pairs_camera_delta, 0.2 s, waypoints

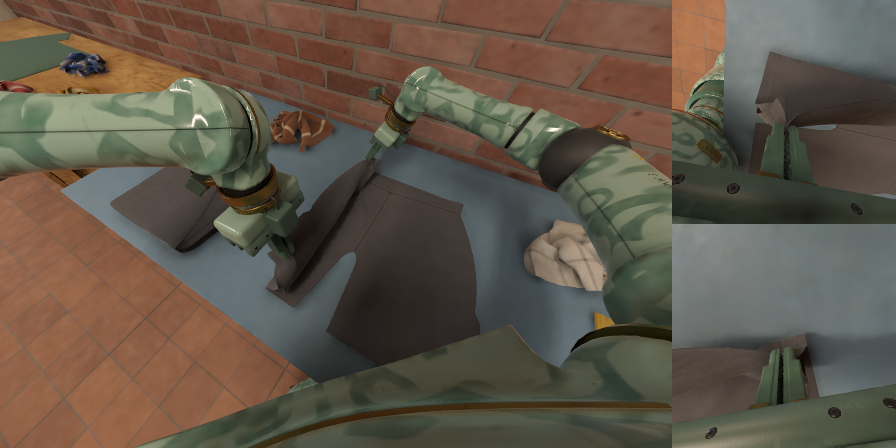R 99 -198 637, -36 36 86, 50 -71 51, 3. L -85 42 374, 12 63 77, 51 -70 50, 4. Base. Head -15 55. Camera 499, 0 -57 -82

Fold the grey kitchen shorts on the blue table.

R: position x=+1 y=+0 z=-1 rotation rx=+0.1 ry=+0.0 rz=+0.0 grip=-2 | L: position x=+0 y=+0 z=-1 rotation rx=+0.0 ry=+0.0 rz=+0.0 grip=-3 | base forward=-29 left=-31 turn_left=+0.0
